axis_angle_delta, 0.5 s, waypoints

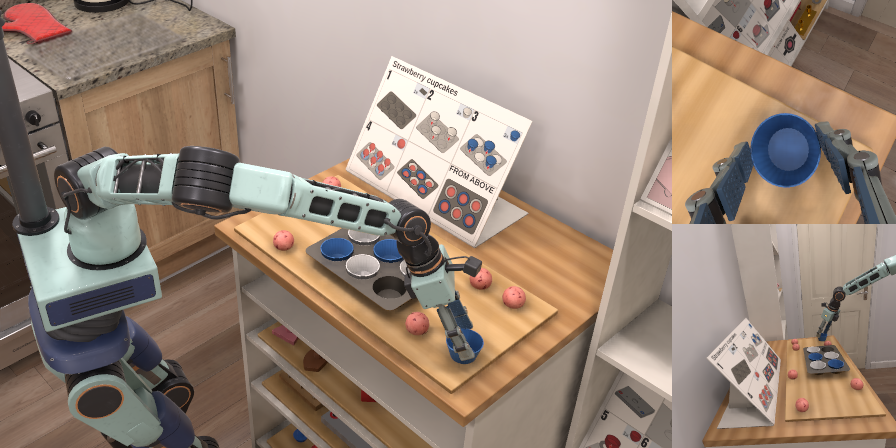R 578 -423 63, 37 -22 -90, -51 -86 0, 66. Camera -115 -1353 1180, 34 72 -60, 90 -43 -1

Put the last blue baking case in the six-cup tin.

position: -1.0 3.6 5.9; rotation: 0.19 0.07 0.98 0.6; gripper: 6.1
